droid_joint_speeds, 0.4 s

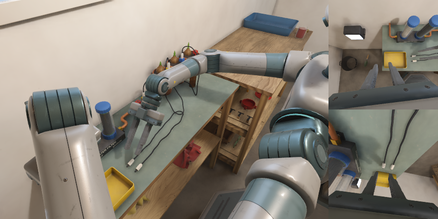R joints 79 -2 -84 87 -95 53 -10, 521 318 71, -7 67 -74, -99 -10 0, 38. L joints 136 90 -106 116 -87 103 -147, 454 566 249, 31 4 -95, 14 -99 0, 39. Torso joints 654. Base. Camera 123 639 691, 47 -60 -65, -79 -61 0

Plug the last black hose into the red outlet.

[-0.15, -0.07, -0.09, -0.14, -0.10, -0.12, -0.10, 0.79, 0.00, 0.00, 0.00, 0.00, 0.00, 0.00, 0.00, 0.69, 0.000, 0.000, 0.000, 0.000]
